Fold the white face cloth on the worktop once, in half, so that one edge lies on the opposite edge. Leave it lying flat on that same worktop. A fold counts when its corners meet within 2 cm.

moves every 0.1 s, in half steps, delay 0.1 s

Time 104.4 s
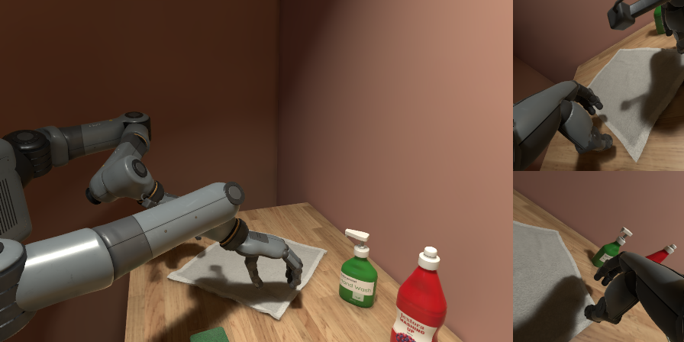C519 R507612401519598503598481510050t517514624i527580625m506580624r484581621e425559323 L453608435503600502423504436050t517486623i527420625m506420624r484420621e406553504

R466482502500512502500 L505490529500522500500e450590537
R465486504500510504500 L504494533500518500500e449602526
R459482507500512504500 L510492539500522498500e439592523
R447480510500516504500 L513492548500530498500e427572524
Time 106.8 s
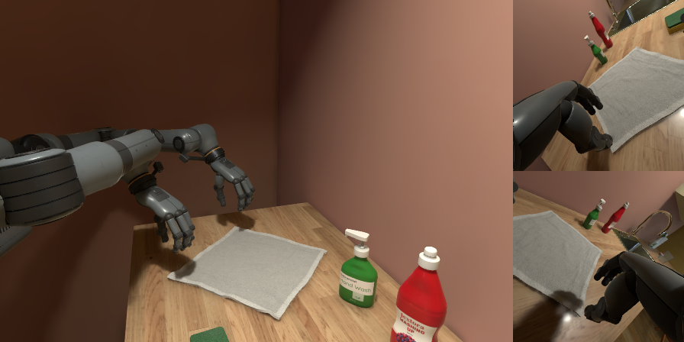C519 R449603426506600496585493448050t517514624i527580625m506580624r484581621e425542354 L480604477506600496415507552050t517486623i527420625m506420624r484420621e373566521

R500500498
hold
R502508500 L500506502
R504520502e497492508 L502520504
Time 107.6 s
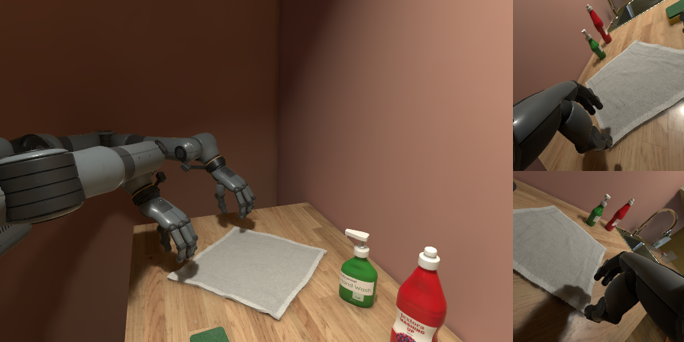C519 R451612427506600496586493449050t517514624i527580625m506580624r484581621e425542356 L480613478506600496414507551050t517486623i527420625m506420624r484420621e373569520

R504550500 L500552502500498500500
R500542500500498500500 L500542500500498500500
R500530500 L500530500
R500522500 L500522500500498500500
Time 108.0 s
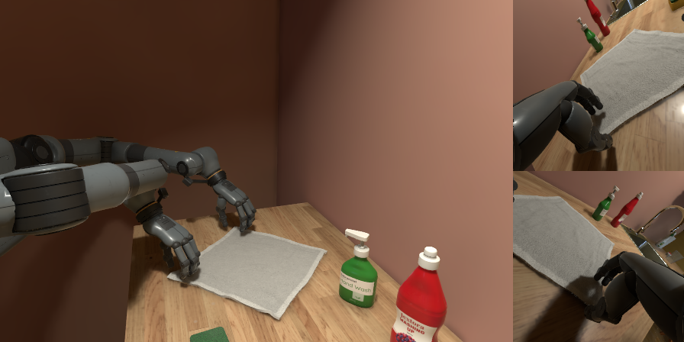C519 R451622427506600496587493451050t517514624i527580625m506580624r484581621e426547358 L481623479506600496413507549050t517486623i527420625m506420624r484420621e372574520

R500516500502498500500 L500516500
R500512500 L500512500
R500508498 L500508500
hold
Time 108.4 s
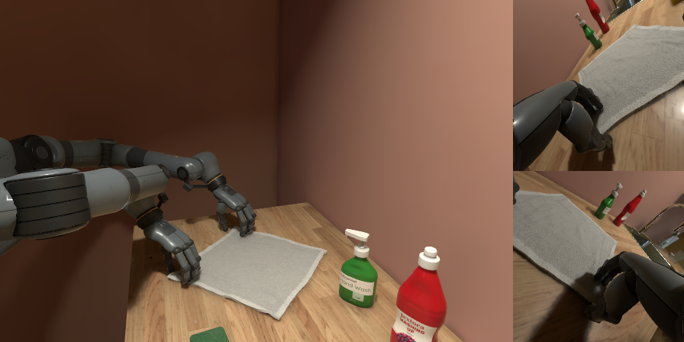C519 R452625427506600497587494452050t517514623i527580625m506580624r484581621e426549358 L481626479506600496413507549050t517487623i527420625m506420624r484420621e372576519

hold
hold
R504506496t499499500 L504504496
R511506493 L511506493
R517506488 L517506492
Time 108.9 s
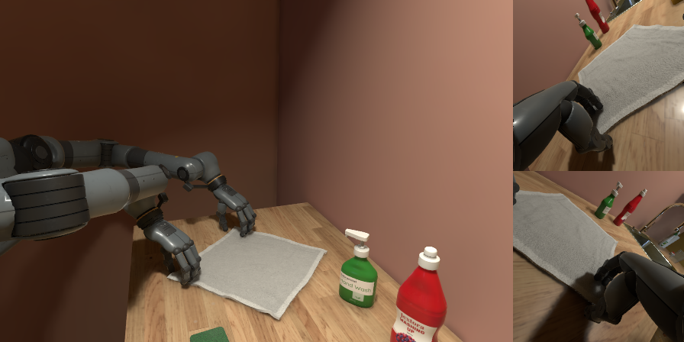C519 R452625427506600498587494452051t517513623i527580625m506580624r484581621e426549357 L481626478506600497413507549051t517488623i527420625m506420624r484420621e373576519

R524506485 L523506489t500497500
R526506485t499503500 L524506487
R523506489t500504500 L521506488t500495500
R517506492t500505500 L515504492
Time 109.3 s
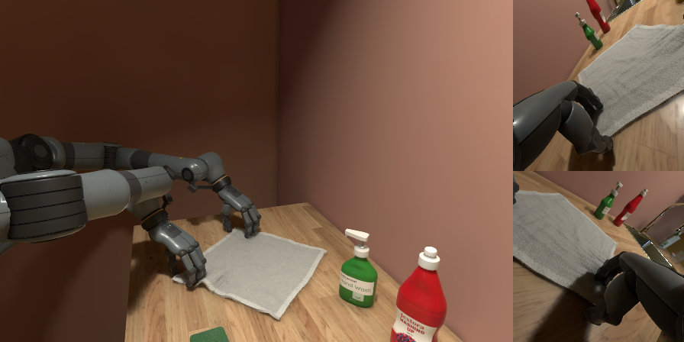C519 R455625425505600498587494452053t516510623i527580625m506580624r484581621e426549355 L485626477506600497413507549053t516490623i527420625m506420624r484420621e376578517

R511506493t501506500 L511504495t501494500
hold
Rt501507500
Rt501506500i500497499m500498500r500497500 Lt500495500i500503500m500503500r500503500
Rt501507500i500495499m500496500r500495500 Lt500494500i500505500m500505500r500505500
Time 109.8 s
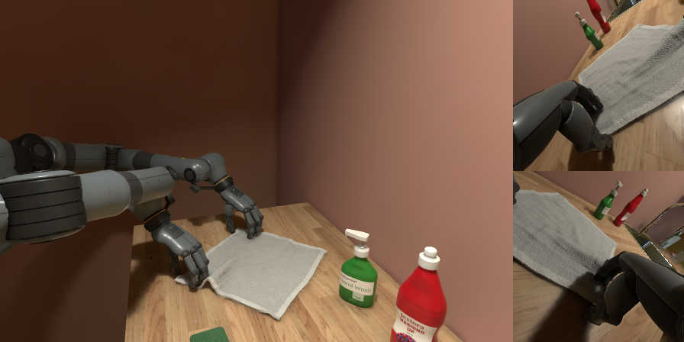C519 R457625424505600498587494452053t516510623i527580625m506580624r484581621e426549354 L486626475506600497413507549049t517486623i527420625m506420624r484420621e378579516

R506506497t501506500i500495500m500496500r500495500 Lt500495500m500505500r500505500
Ri500496500m500496500r500495500 Lt500496500i500505500m500505500r500505500
Rt501506500i500496500m500496500r500495500 Lt500496500i500505500m500505500r500505500
Ri500495500m500496500r500495500 Lt500496500i500505500m500505500r500505500
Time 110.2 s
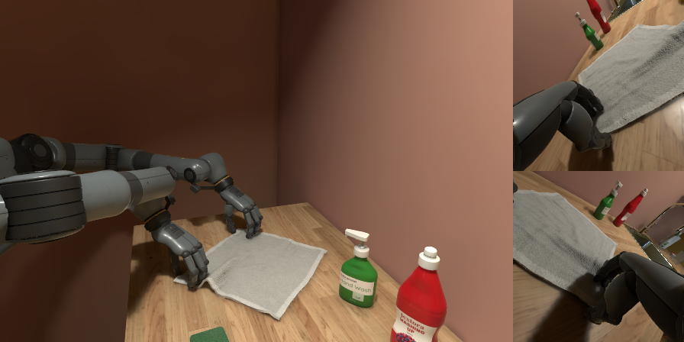C519 R457625424505600498587494452047t516511623i526574625m506575624r485575621e426549354 L486626475506600497413507549041t516483624i526426625m506426624r485426621e378579516

Rt501506500m500496500r500495500 L502506498t500495500i500505500m500505500r500505500
Rt500506500i500496500m500496500r500495500 Lt500495500i500505500m500505500r500505500
Rt500507500i500495500m500496500r500495500 Lt501494500i500505500m500505500r500505500
Rm500496500r500495500 Lt501494500i500505500m500505500r500505500
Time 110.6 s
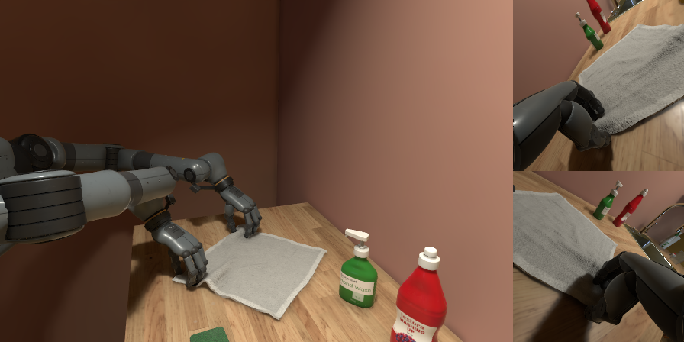C519 R457625424505600498587494452040t516513624i526569625m506570624r486568621e426549354 L486626475506600497413507549033t516481624i525432625m506432625r486432621e378579516

Rt501507500i500495500m500496500r500495500 Lt501493500i500505500m500505500r500505500
Rt501507500i500495500m500496501r500495500 Lt501493500i500505500m500505500r500505500
Rt501508500i500495500m500496501r500495500 Lt500492500i500505500m500505500r500505500
Rt501508500i500495500m500495500r500495500 Lt500492499i499505500m500505500r500506500
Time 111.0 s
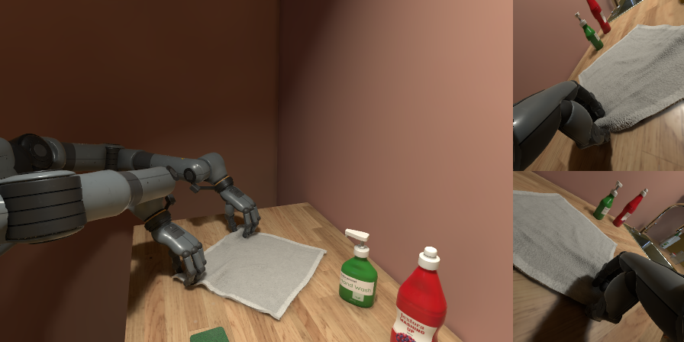C519 R457625424505600498587494452032t516516624i525563625m506565624r486562621e426549354 L486626475506600497413507549022t517477624i525438625m506438625r486438621e378579516

Rt500508500i500495500m500494500r500494500 Lt500492499i499506500m500505500r500506500
Rt500509500i499495500m500495500r500494500 Lt500493500i499506500m500506500r501506500
Rt500509500i499494500m500495500r501494500 L502504500t500495500i499507500m500506500r501506500
Rt501510500i499494500m500495500r501494500 Lt500495500i499507499m500506499r501506500
